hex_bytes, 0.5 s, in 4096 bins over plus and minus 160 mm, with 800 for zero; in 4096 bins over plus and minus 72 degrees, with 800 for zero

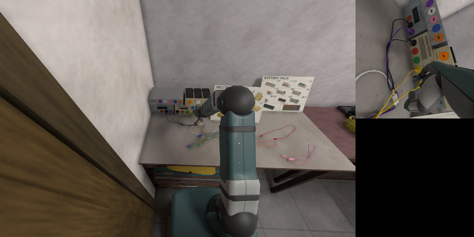R 168 692 639, 35 92 18, -50 2 87, 16, tips 17 25 106, 17 69 108, 6 44 74. Base. Camera 757, 0 74 68, 100 0 0

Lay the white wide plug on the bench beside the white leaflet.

76F6DE972869A20B37D4A800800800800800800800800800800800800
